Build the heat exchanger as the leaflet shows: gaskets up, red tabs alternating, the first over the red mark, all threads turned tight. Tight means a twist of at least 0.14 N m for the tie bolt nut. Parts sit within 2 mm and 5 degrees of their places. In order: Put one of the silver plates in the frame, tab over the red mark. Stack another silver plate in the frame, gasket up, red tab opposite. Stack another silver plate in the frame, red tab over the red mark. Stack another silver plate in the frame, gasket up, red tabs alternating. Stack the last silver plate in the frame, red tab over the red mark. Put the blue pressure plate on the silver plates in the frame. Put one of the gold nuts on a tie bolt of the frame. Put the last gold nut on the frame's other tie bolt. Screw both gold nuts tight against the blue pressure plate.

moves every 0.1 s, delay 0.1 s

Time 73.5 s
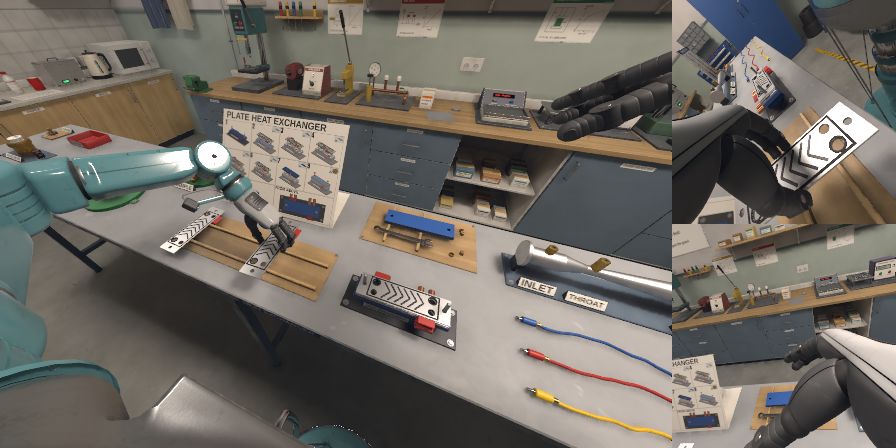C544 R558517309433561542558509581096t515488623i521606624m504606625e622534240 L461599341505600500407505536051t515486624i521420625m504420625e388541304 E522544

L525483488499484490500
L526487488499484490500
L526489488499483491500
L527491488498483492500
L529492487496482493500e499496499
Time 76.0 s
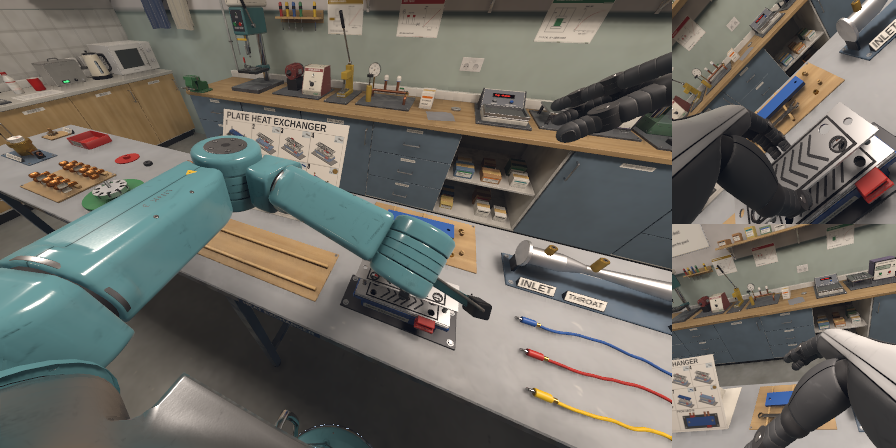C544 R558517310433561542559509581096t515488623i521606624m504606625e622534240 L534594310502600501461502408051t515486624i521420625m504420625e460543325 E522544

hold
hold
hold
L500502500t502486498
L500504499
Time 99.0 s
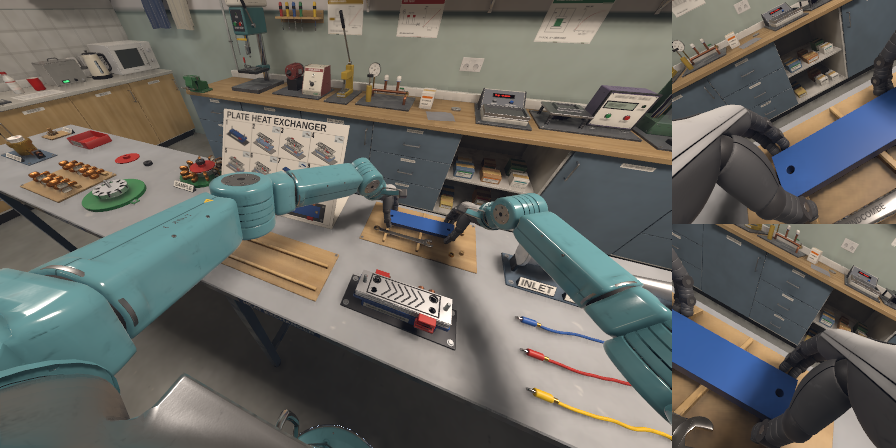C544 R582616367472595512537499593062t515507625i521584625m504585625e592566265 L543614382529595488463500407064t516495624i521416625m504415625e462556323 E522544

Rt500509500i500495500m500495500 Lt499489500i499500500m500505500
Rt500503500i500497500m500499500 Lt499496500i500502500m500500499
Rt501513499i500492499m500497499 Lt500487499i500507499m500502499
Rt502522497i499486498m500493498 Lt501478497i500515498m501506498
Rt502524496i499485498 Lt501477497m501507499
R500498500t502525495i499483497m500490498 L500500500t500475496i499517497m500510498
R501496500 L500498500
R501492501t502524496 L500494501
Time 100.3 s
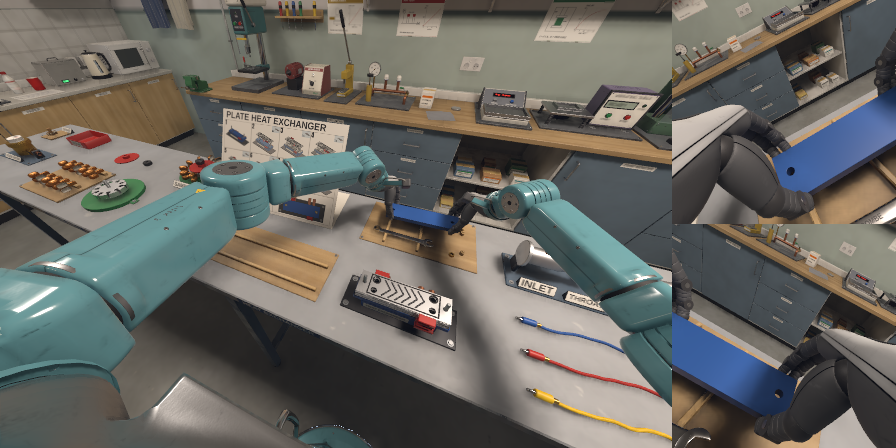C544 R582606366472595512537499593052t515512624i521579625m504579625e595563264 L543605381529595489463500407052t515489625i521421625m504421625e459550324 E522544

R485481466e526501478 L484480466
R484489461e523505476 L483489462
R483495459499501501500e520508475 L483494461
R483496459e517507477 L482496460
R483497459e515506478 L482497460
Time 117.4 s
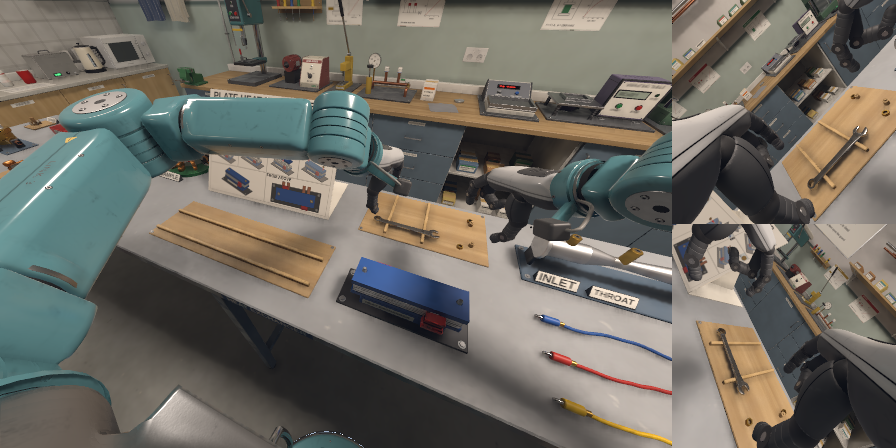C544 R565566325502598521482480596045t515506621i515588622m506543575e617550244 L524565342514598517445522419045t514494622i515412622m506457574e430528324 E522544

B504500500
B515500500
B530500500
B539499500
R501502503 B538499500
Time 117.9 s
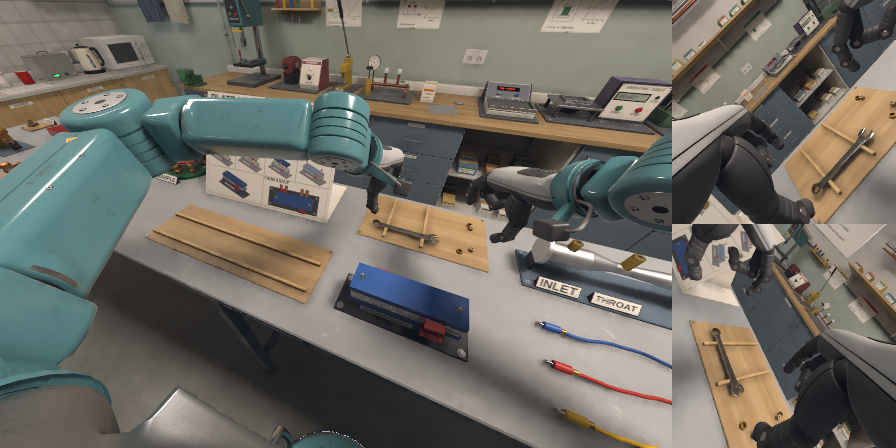C544 R565566325503598522482479596045t515506621i515588622m506543575e618550245 L524565343514598517445522419045t514494622i515412622m506457574e431528325 E522544

B525500500
hold
hold
hold
hold
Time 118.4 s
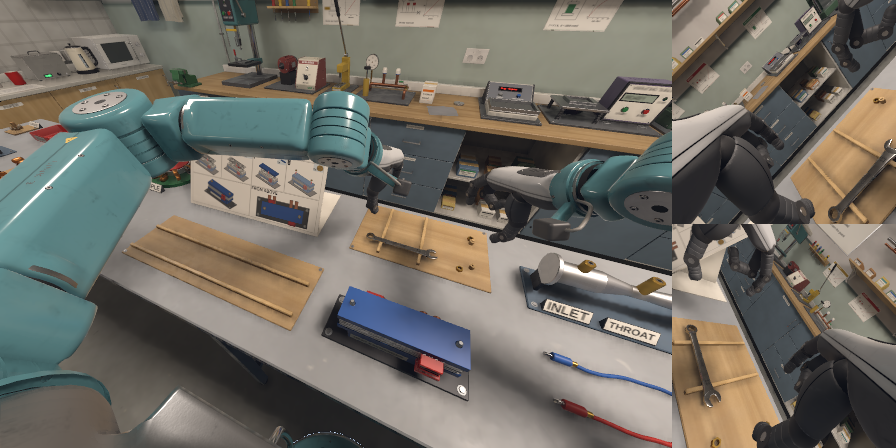C544 R565566325502598521482480596045t515506621i515588622m506543575e618550244 L524566342514598517445522419045t514494622i515412622m506457574e431528325 E522544

hold
hold
hold
hold
R505507506499497500500t499501499i500498497 L509507497503501497500t501500499i500502498
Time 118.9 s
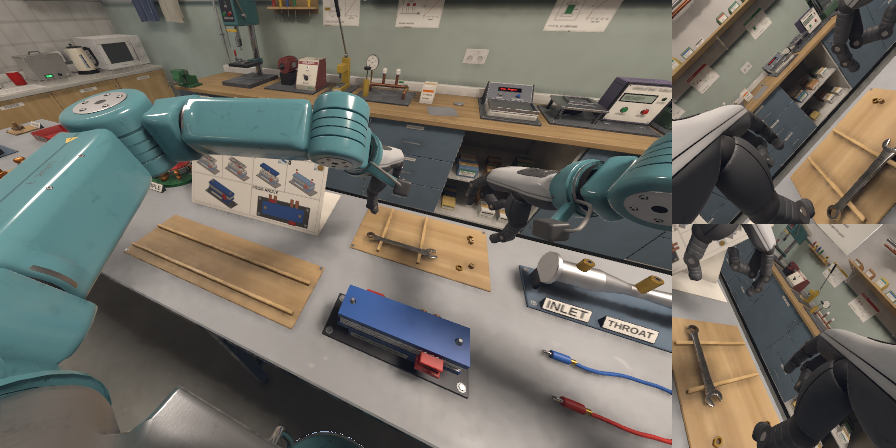C544 R565566325502598521482480596045t515506621i515588622m506543575e617550244 L524566342514598517445522419045t514494622i515412622m506457574e430528324 E522544

R510514511497493500500t500505493i500492489 L519514492506502494500t501496493i500507489
R516523517495489499500t501512486i501488486 L532521487508504491500t502489485i502512486
R519528521495486499500t502512487i501489489 L542522484509505490500t502488486i502510488
R520530524495484499500t501510491i501490495 L549519481505506494500t502490490i502510494e540517502
R520530524495484499500t501508497i501491499 L551514482500507499500t501491496i501509498e545506499
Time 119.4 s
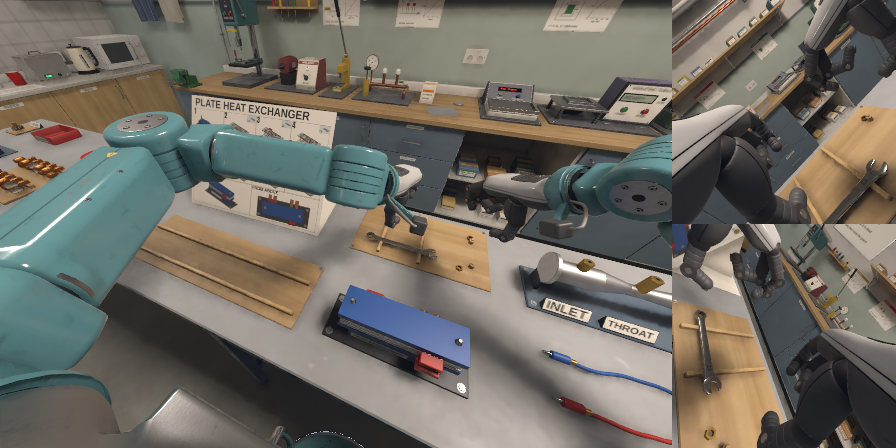C544 R571574332501599515468486594028t516516610i516576609m506543575e617553244 L537573338526593525445536425029t516484610i516423609m506457574e439536326 E522544

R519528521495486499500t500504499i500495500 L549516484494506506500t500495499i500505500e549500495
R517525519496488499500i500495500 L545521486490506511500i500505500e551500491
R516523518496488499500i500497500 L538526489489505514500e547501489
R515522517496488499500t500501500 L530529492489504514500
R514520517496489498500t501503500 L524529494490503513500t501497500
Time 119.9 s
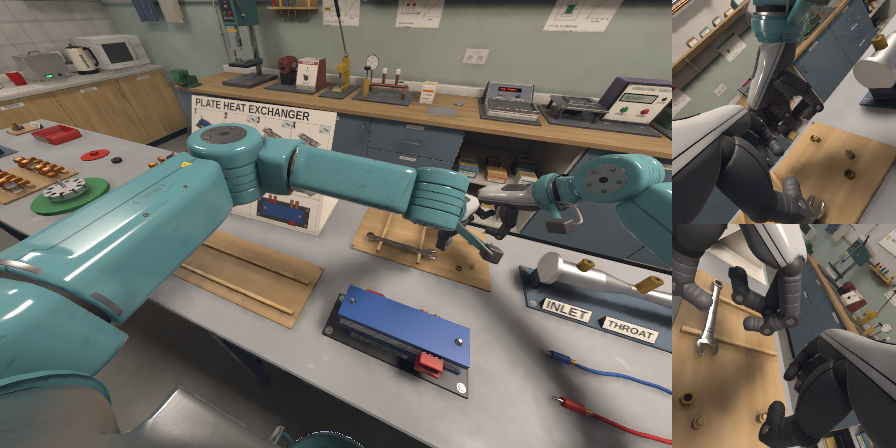C544 R580589342499600506445494583017t516523607i517567608m506543575e610555252 L561584330516598513433520428017t516477606i517432608m506457574e464538323 E522544

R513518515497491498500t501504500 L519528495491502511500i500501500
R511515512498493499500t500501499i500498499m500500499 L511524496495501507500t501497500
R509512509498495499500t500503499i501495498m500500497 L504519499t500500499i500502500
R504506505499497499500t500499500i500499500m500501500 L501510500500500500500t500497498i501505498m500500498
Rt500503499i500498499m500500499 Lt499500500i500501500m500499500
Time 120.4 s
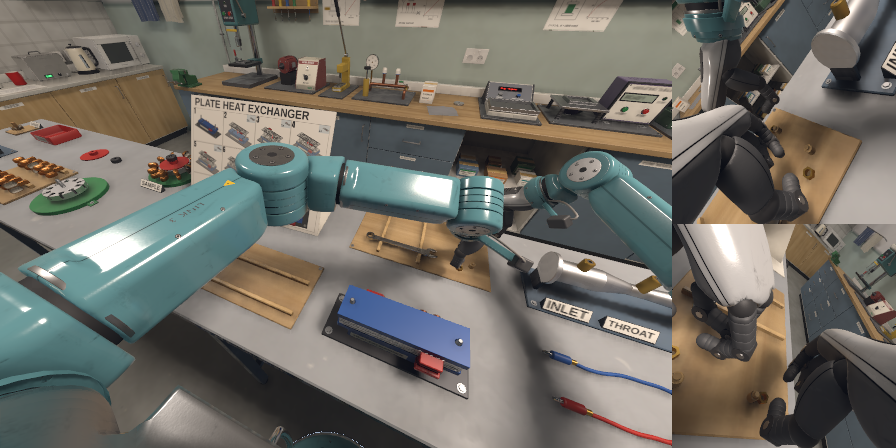C544 R586597349500600500433500574013t517526606i518565607m506543574e600554263 L568597327500600500429500429013t517474606i517434608m506457574e478543317 E522544

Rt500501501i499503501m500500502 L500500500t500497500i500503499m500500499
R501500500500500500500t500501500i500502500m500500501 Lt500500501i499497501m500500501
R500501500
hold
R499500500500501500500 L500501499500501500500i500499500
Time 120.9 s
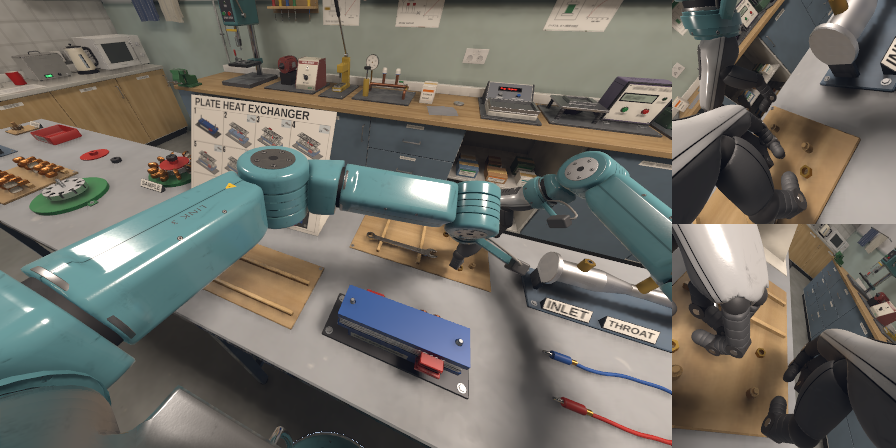C544 R587598349500600500432500573012t517528606i518566608m506543574e599553263 L568598327500600500429500429011t517472606i517435608m506457574e478543317 E522544

R494500501500504500500 L502509498500504500500
R488500502500508500500 L504518497500507500500
R481500504500513500500 L503519497500506500500
R476501505500516500500 L501513499e500504499
R473502505500517500500 L500507500
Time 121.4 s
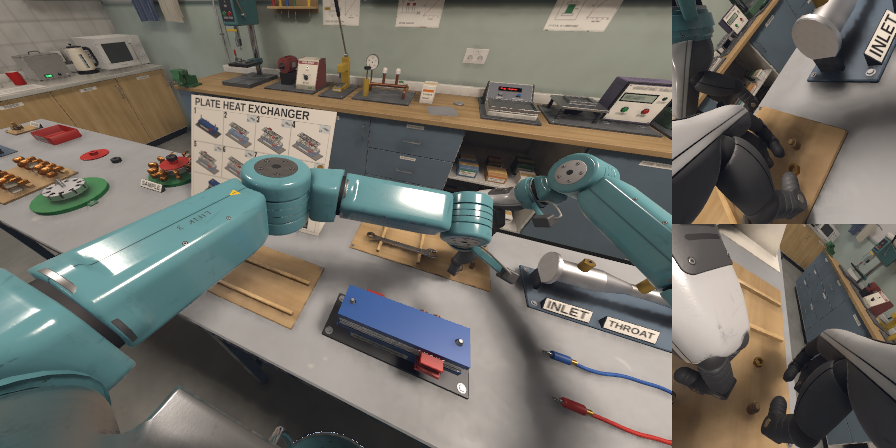C544 R582598350500600500440500580012t517528606i518566607m506544574e600555262 L569604326500600500424500435012t517472606i517434608m506457574e478547316 E522544

R474505504500516500500
R481513502501510500500
R490519500501504501500e499507498
R497517499
R500509500
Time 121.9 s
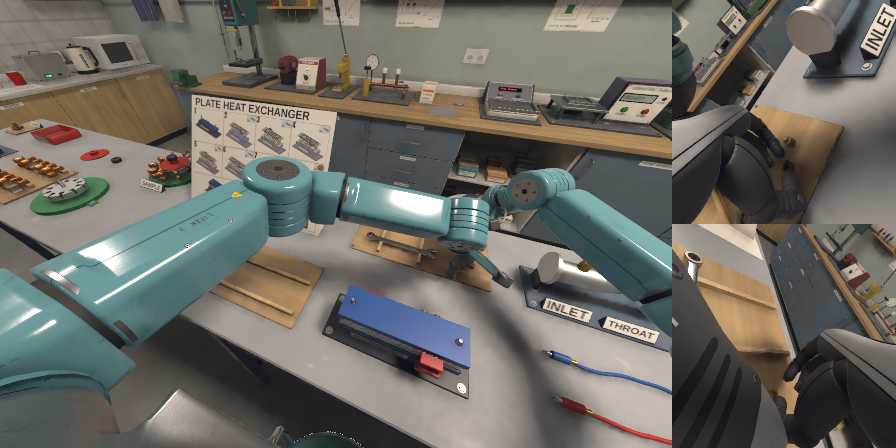C544 R571603352500600500459500591012t517528606i518566607m506544574e600558261 L570606326500600500424500435012t517472606i517434608m506457574e478547316 E522544

R500505500
hold
hold
hold
R500492500
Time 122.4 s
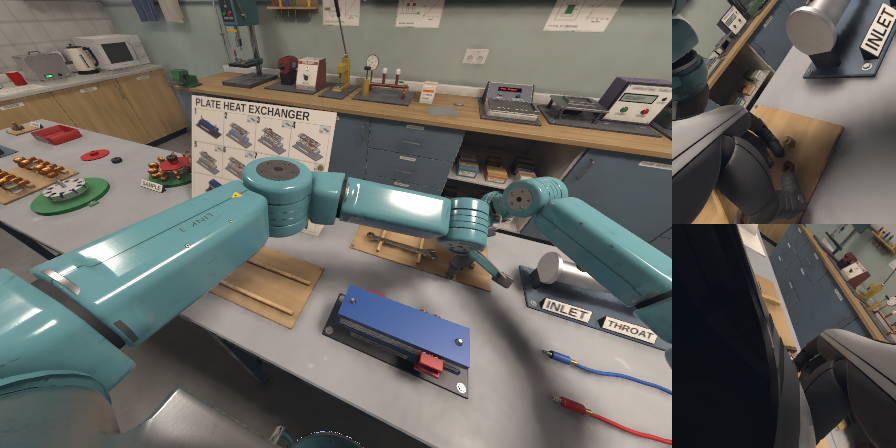C544 R571606352500600501459499591012t517528606i518566607m506544574e600559261 L570606326500600500424500435012t517472606i517434608m506457574e478547316 E522544

R501485500
R503481501
R504483502
R503489501
hold
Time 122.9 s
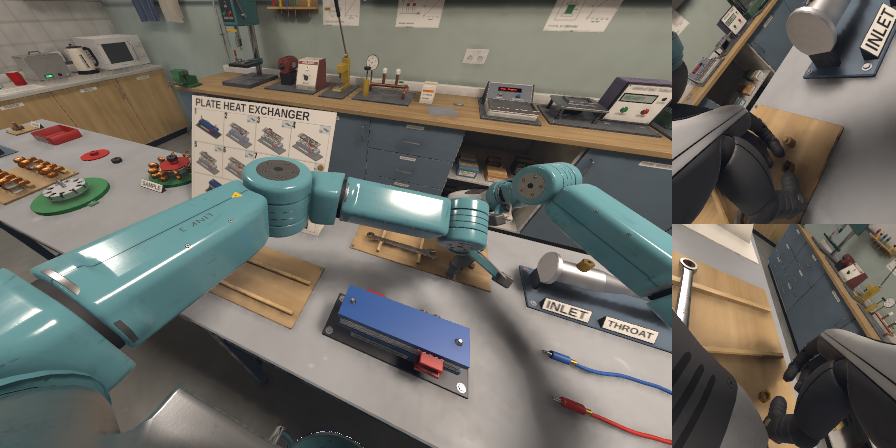C544 R572599352500600501459499591012t517528606i518566607m506544574e600556261 L570606326500600500424500435012t517472606i517434608m506457574e478547316 E522544

hold
hold
R498511499
R496520498499501499500
R497521499
R499513500
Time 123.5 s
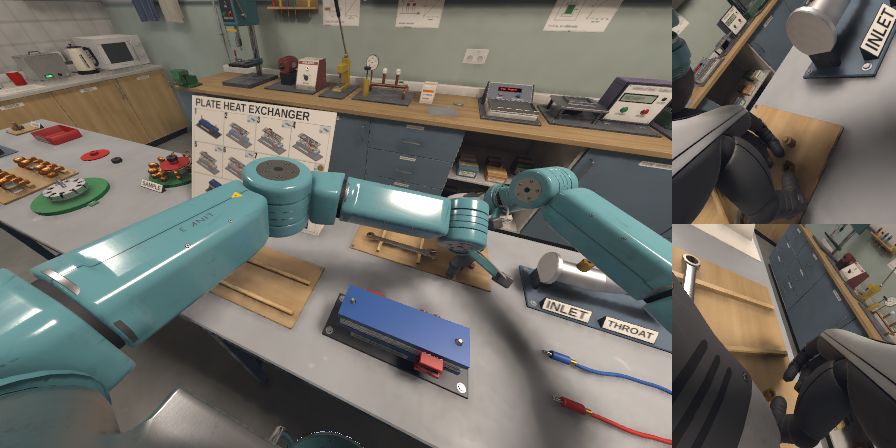C544 R572602352500600500459500591012t517528606i518566607m506544574e600558261 L570606326500600500424500435012t517472606i517434608m506457574e478547316 E522544

R500507500
hold
hold
hold
R500492500
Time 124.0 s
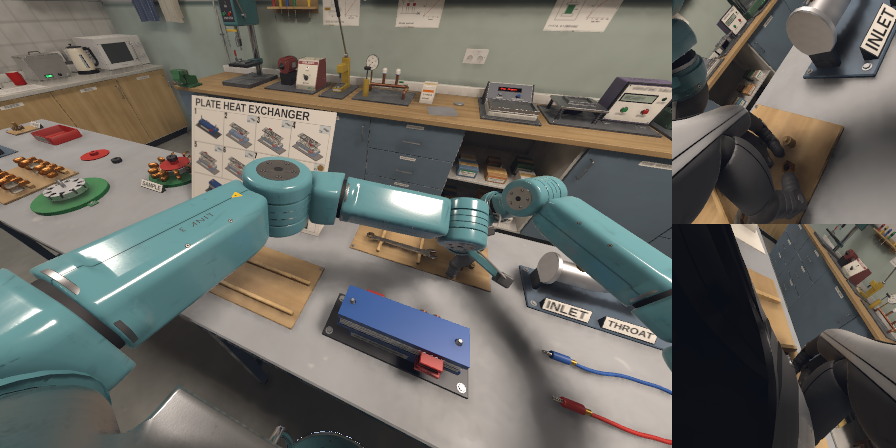C544 R571606352501600500460501592012t517528606i518566607m506544574e599560261 L570606326500600500424500435012t517472606i517434608m506457574e478547316 E522544

R501485500
R502481501
R503483501
R503489501
hold
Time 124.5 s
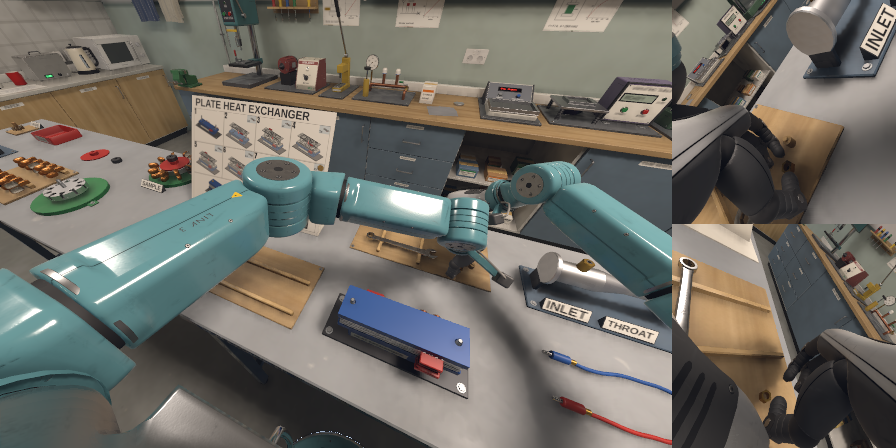C544 R572598352501600500460500592012t517528606i518566607m506544574e600557262 L570606326500600500424500435012t517472606i517434608m506457574e478547316 E522544

hold
hold
R497511500501500500500
R495520499501500501500
R496521499
R499513500
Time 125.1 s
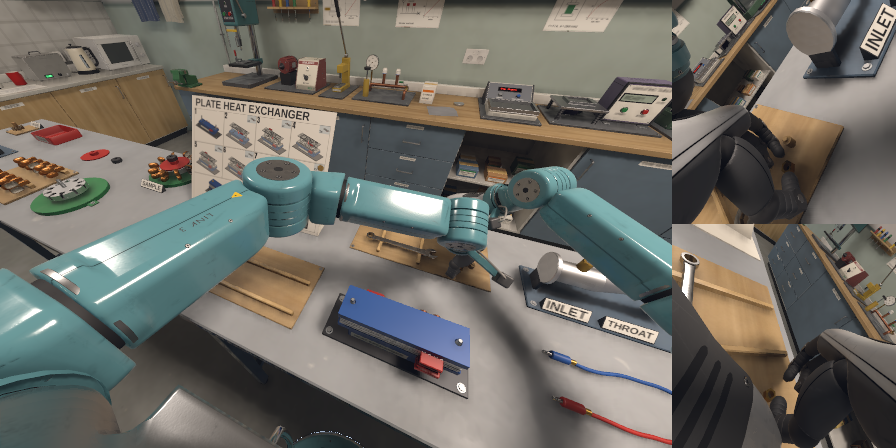C544 R571602352500600500460500592012t517528606i518566607m506544574e600558261 L570606326500600500424500435012t517472606i517434608m506457574e478547316 E522544

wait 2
R500500500
hold
R500499500
R501492500
R501485500
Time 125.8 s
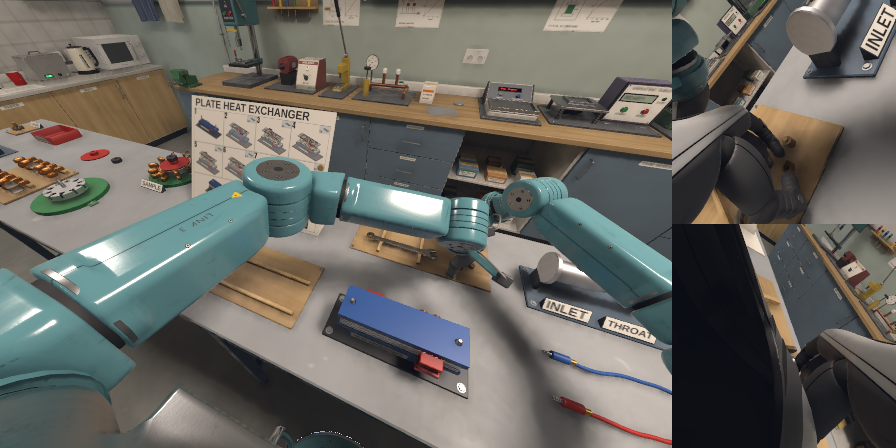C544 R571606352500600500460499592012t517528606i518566607m506544574e599560261 L570606326500600500424500435012t517472606i517434608m506457574e478547316 E522544

R502482501
R503484501e503489502
R503490501
hold
hold
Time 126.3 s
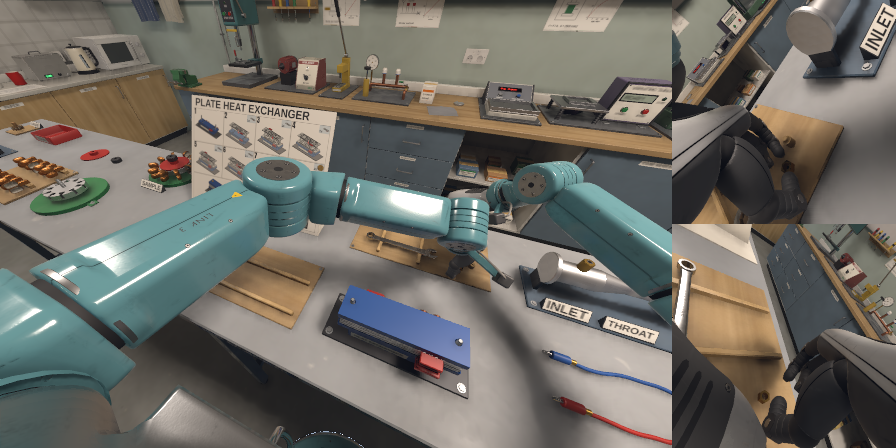C544 R572598352500600501460499592012t517528606i518566607m506544574e601556261 L570606326500600500424500435012t517472606i517434608m506457574e478547316 E522544

hold
R498510500
R497520499
R497520498500501499500
R499513499
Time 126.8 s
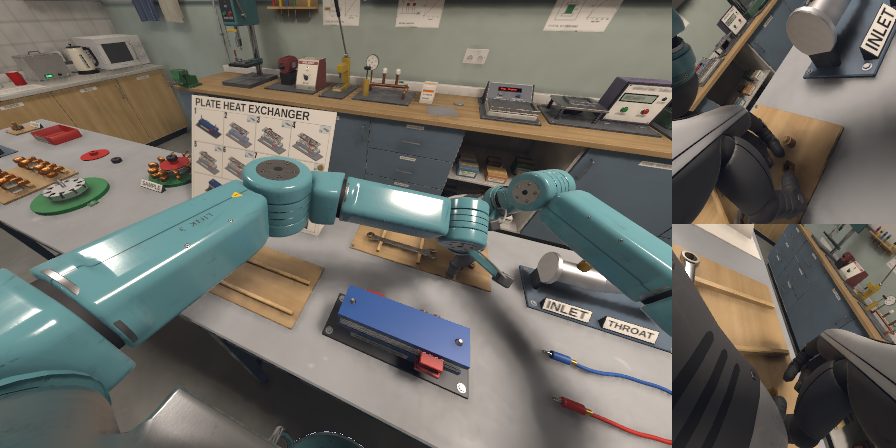C544 R572602352500600500460499592012t517528606i518566607m506544574e600558261 L570605326500600500424500435012t517472606i517434608m506457574e478547316 E522544

R499506500500500500500
hold
R500500500
hold
R500499500
R500493500
R501485500
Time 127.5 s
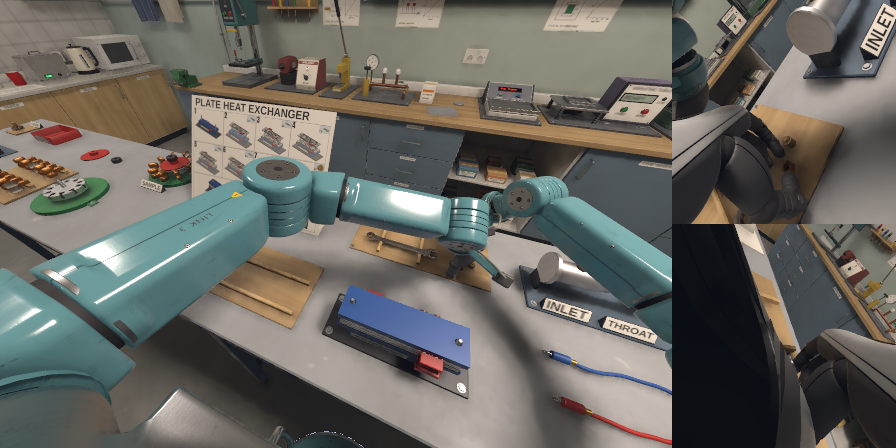C544 R571606352500600500460500592012t517528606i518566607m506544574e600559261 L570605326500600500424500435012t517472606i517434608m506457574e478547316 E522544

R503482501
R504483502
R503489502
hold
hold
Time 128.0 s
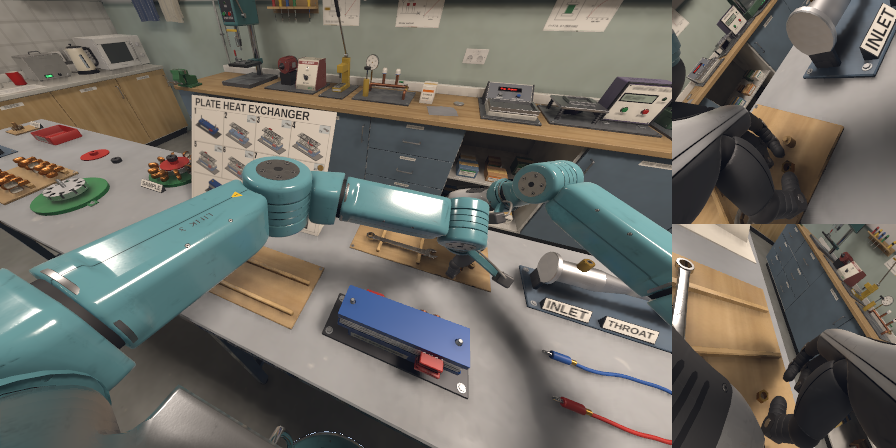C544 R572598352500600501460500592012t517528606i518566607m506544574e600556262 L570605326500600500424500435012t517472606i517434608m506457574e478547316 E522544

Lt500497500i500503500
Lt500495500i500505500
hold
Li500505500
Li500505500
Lt500499500i500505500
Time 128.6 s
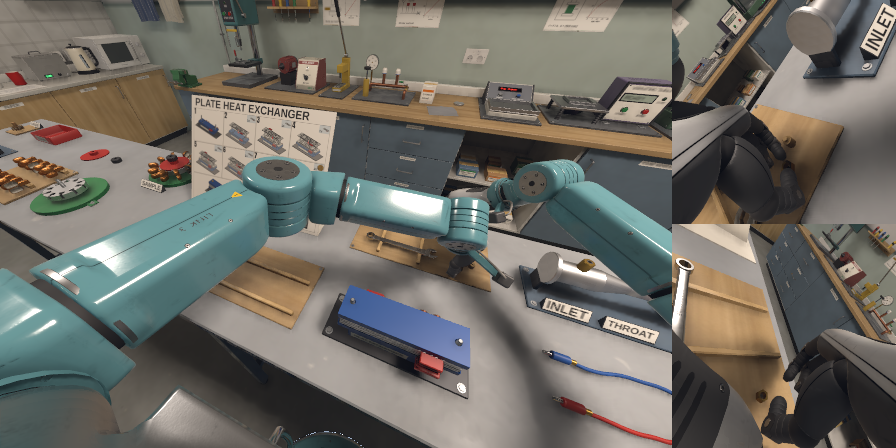C544 R573598352500600500460500592012t517528606i518566607m506544574e600556262 L570605326500600500424500435005t517468606i518438608m506457574e478547316 E522544

Lt501498500i501505500
Lt501497500i501505500
Lt500500499i500501499
Lt500498498i500503497m500500497
hold
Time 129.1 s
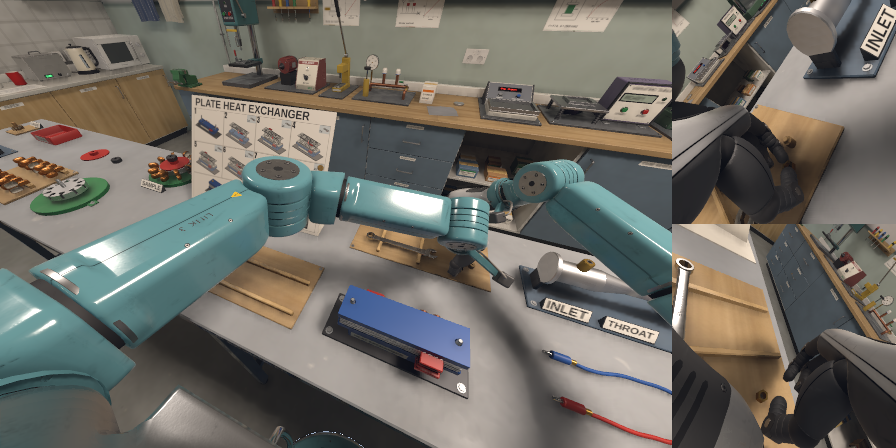C544 R573598352500600500460500592012t517528606i518566607m506544574e600556262 L570605326500600500424500435002t518467607i519443609m506457574e478547316 E522544

Lt500496498i501504498m500500497
Lt500497499m500500497
Lm500500497
Lm500500497
hold
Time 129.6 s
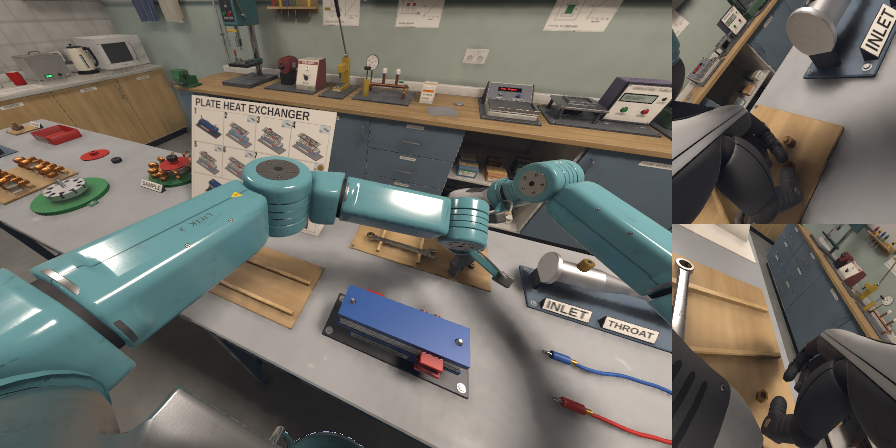C544 R573598352500600500460500592012t517528606i518566607m506544574e600556262 L570605326500600500424500435002t518466606i519443608m506457569e478547316 E522544

L500499500m500500497
L500496499
L499493498
L497491495m500499498
L492491489
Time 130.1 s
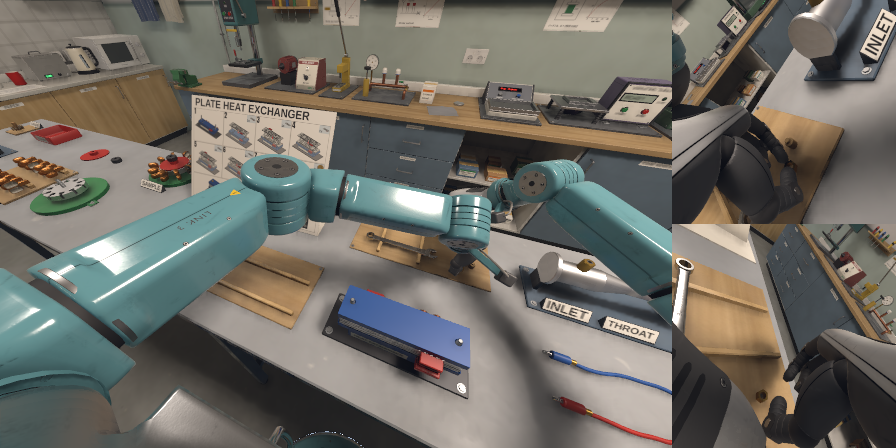C544 R573598352500600500460500592012t517528606i518566607m506544574e600556262 L569603325500600500424500435002t518466606i519443608m506456566e478546316 E522544

L486491482
L479487474t500498499i500503499
L472483471500499499500i500502499m500500502e479488510
L466477477501498498500
L462473485502497497500m500501503
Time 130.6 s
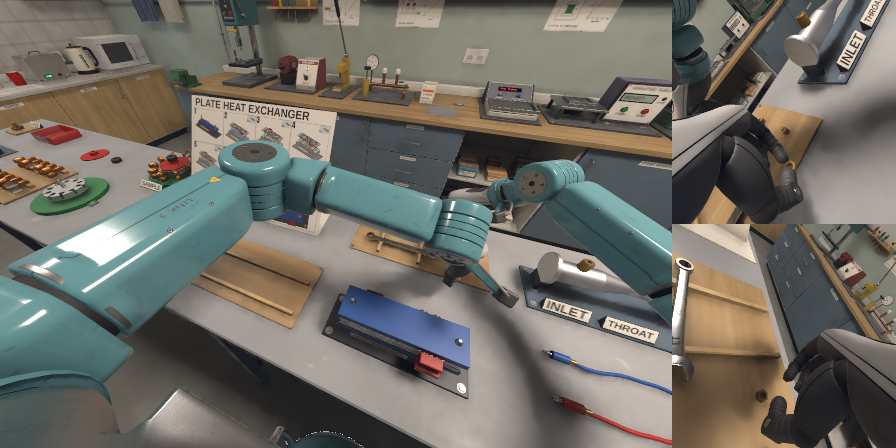C544 R573598352500600500460500592012t517528606i518566607m506544574e600556262 L559596314502600501425502434002t518466607i518443608m506456565e471543320 E522544

L461470493502497496500t500497498i501504498
R499502500 L460470498502496496500m500500501
R497511498 L458473500501496497500t500496498m500499499e461484507
R495520497 L456477501500496499500m500499498
R497519498 L454484503499496502500
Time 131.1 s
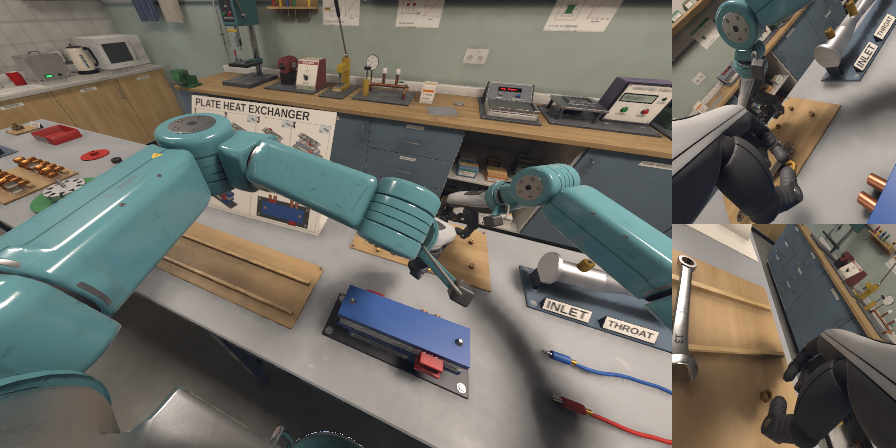C544 R572601352500600500460500592012t517528606i518566607m506544574e600557261 L538582311509599505430510430002t518466606i519443608m506456567e453535325 E522544

R499512500500499500500 L453490504498496504500m500500498
R500506500 L456496504497497505500
L462500503496497505500e467494496
R500500500 L472501503497498505500
L482501502498499504500t500497499m500500501
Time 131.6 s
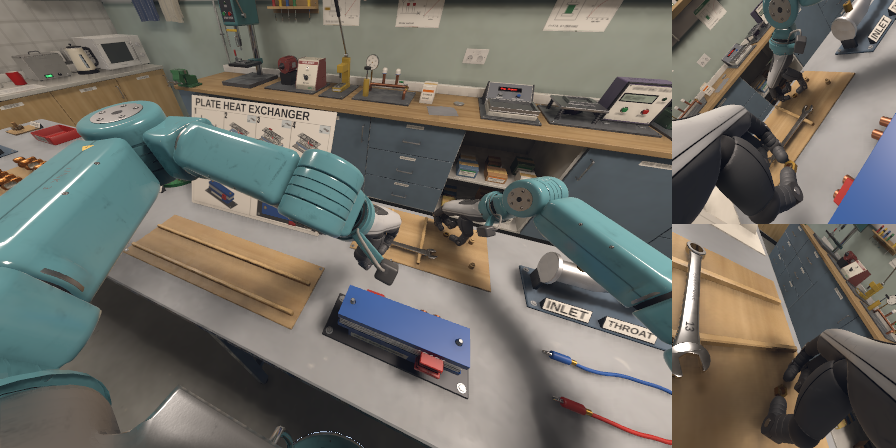C544 R571606352500600500459500591012t517528606i518566607m506544574e600560261 L516579313502600501434502425002t518466606i519443608m506456564e432532325 E522544

L491501501t500498499i500503499m500500502
hold
Lm500500502
hold
Rt501502500i500498500
Rt500505500i500495500
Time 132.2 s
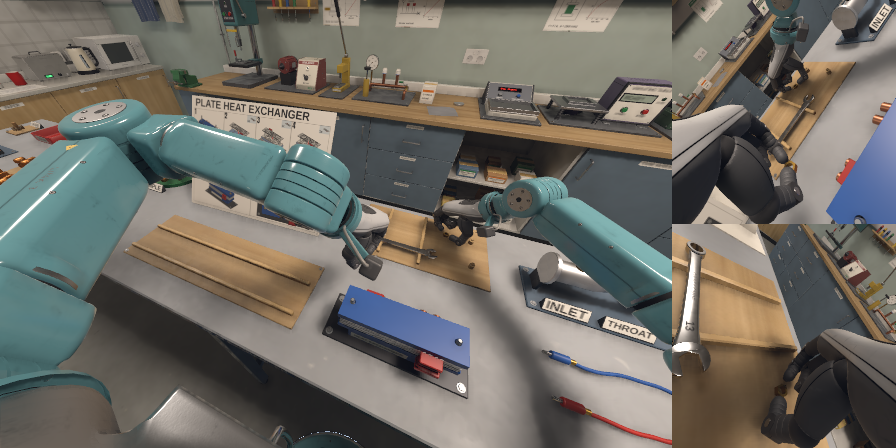C544 R571606352500600500460500591012t517528606i518566607m506544574e600560261 L512579313500600500434500425002t518466607i518443608m506456567e428531324 E522544

hold
Ri500495500
Rt500502500i500495500
Ri501495500
Rt501502500i501495500
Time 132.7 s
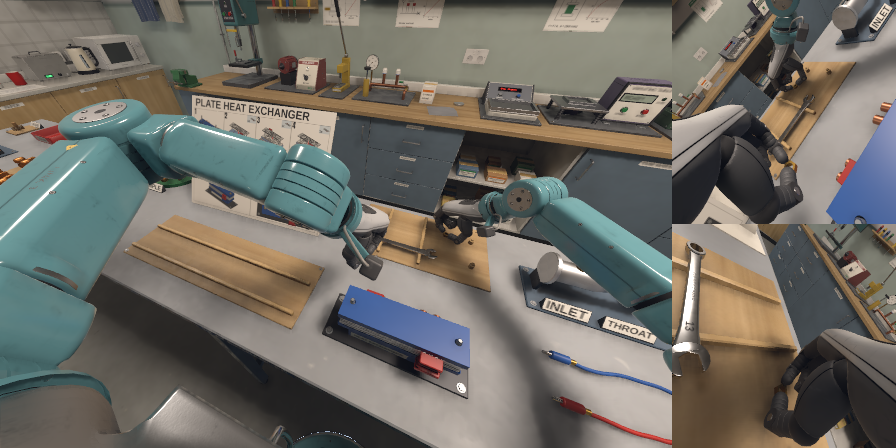C544 R571606352500600500460500591003t517533606i518559608m506544574e600560261 L512579313500600500434500425002t518466607i518443608m506456567e428531324 E522544

Rt501503500i501495500
Rt500499500i500499500
Rt500501498i500498498m500500499
Rt500503498i500497497m500500497
Rt500504498i500496498
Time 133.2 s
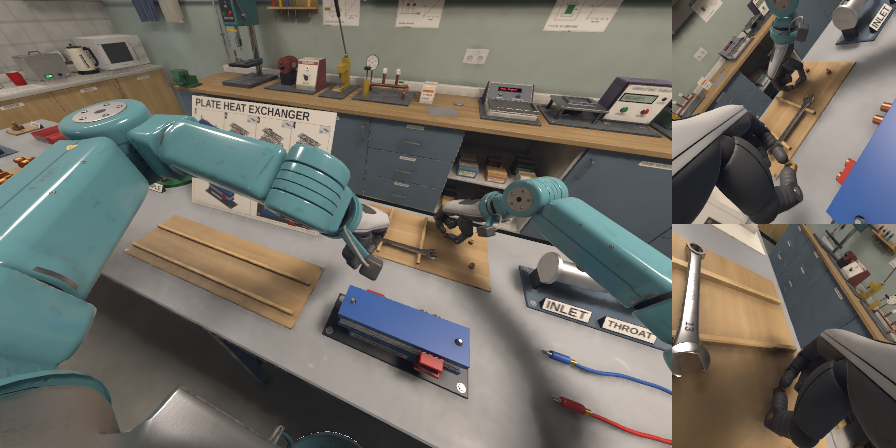C544 R571606352500600500460500591002t517533606i519557608m506544574e600560261 L512579313500600500434500425002t518466607i518443608m506456567e428531324 E522544

Rm500500497
Rm500500497
Rm500500497
Rm500500497
R500499500
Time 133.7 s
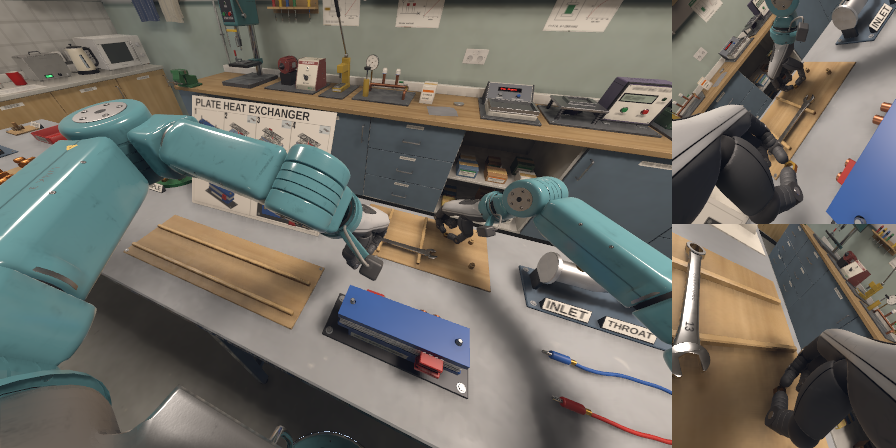C544 R571606352500600500460500591002t517534606i518557608m506544569e600560261 L512579313500600500434500425002t518466607i518443608m506456567e428531324 E522544

R500496500m500500497
R500493500
R500490500
R500482500m500501498
R499473498
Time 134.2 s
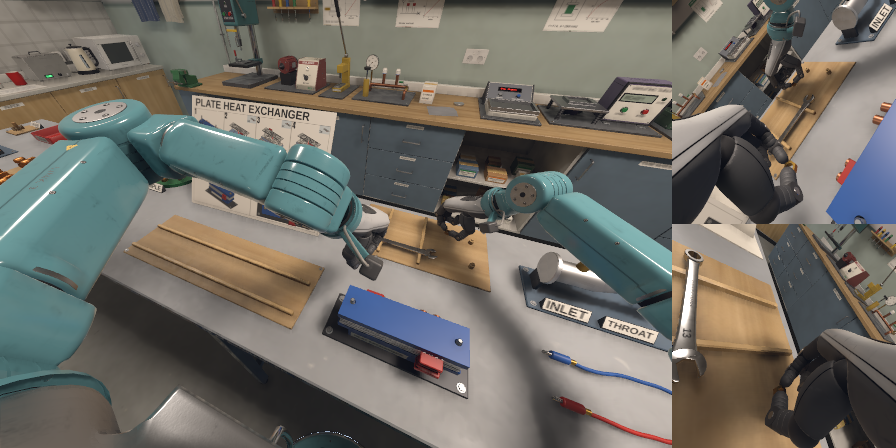C544 R571602352500600500460500591002t517534606i518557608m506544566e600559261 L512579313500600500434500425002t518466607i518443608m506456567e428531324 E522544

R497462493503497499500e512484495
R495456485507493498500e520484488
R493462478510490498500
R491472474512488498500
R490479471512486497500
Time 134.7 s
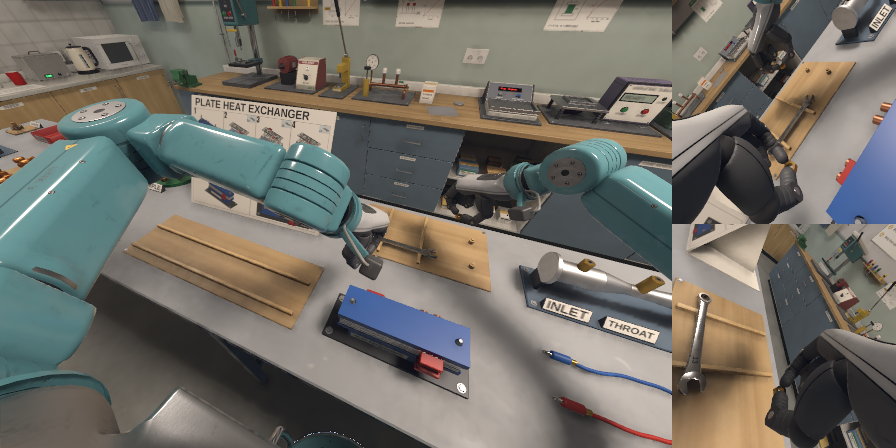C544 R569583345502599512450491586002t517534606i518557608m506545564e607552256 L512578313500600500434500425002t518466607i518443608m506456567e428531324 E522544

R489482469511485497500
R488486466508484497500
R487489465506483497500
R486494464503482496500
R486497464500482496500
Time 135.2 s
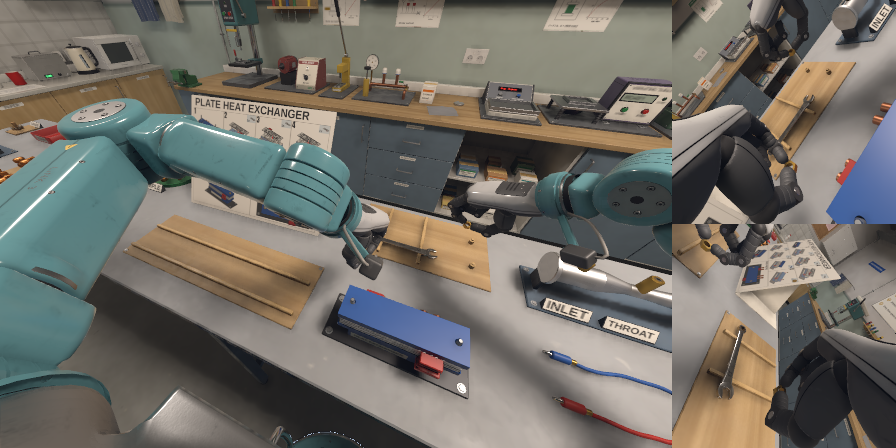C544 R563575328502596529427482566002t517534606i518557608m506545564e617553243 L512578313500600500434500425002t518466607i518443608m506456567e428531324 E522544

R487499464496482496500e507494490
R487499465494482497500e504493494
R488499468492483498500e501494499
R488499470490484498500
R489499473488485498500
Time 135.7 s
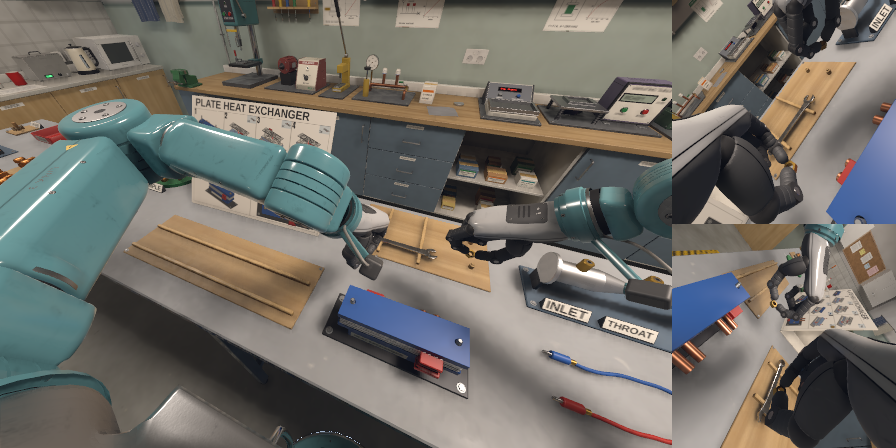C544 R556574310500598522409491541002t517534606i518557608m506545564e620551238 L512579313500600500434500425002t518466607i518443608m506456567e428531324 E522544

R489498475487486498500
R491501478487488499500
R493505482489490499500
R495510489493494500500
R498513495497497500500
